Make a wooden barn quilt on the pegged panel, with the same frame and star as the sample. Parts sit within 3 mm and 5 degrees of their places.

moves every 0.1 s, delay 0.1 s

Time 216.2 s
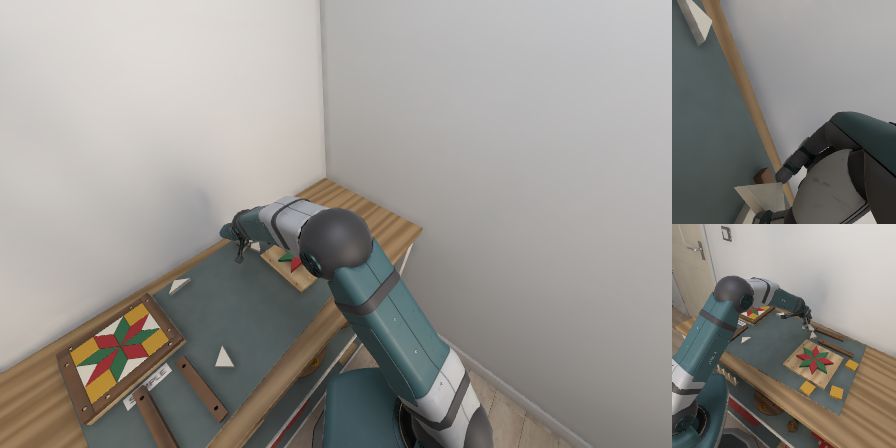C545 R421646377504594534408491538018t515523624i515569625m506543571e500555300

R566501496502509503500
R566500493502509504500
R566500490502510504500
R566501488502510504500
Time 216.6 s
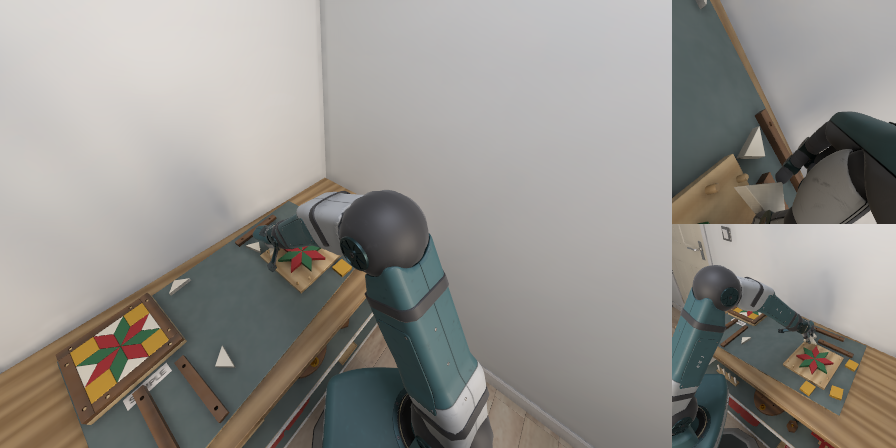C545 R447646375503593536414484549018t515523624i515569625m506543571e513543295

R565501485503510503500
R563502482503509503500
R557504481503509503500
R548506483502508503500
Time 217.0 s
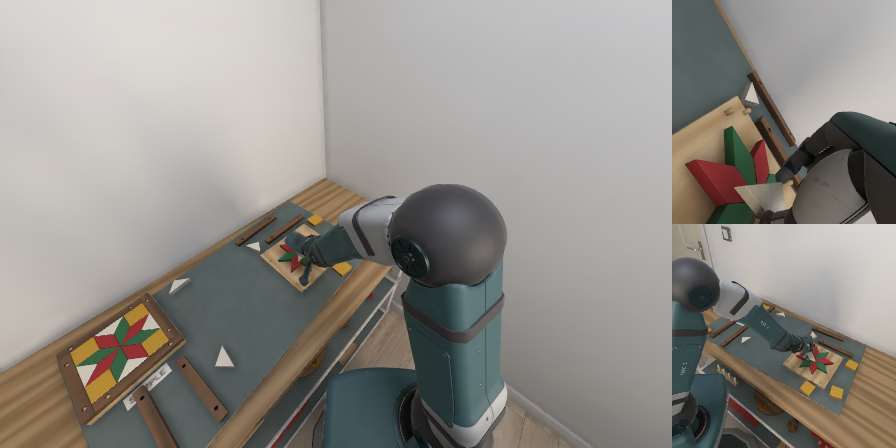C545 R472646368503592540423476559018t515523624i515569625m506543571e525536287

R529508490501505501500
R512508497500502500500
hold
hold
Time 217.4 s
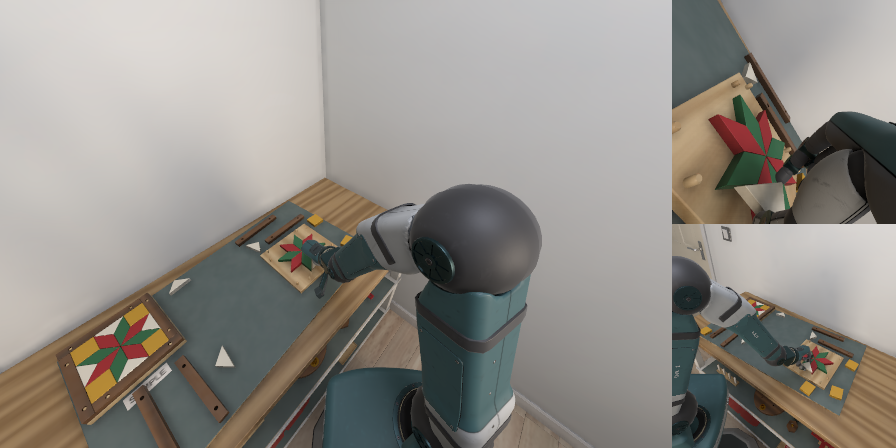C545 R483649364503591541427474563018t515523624i515569625m506543571e530534284

R501500501
hold
hold
hold
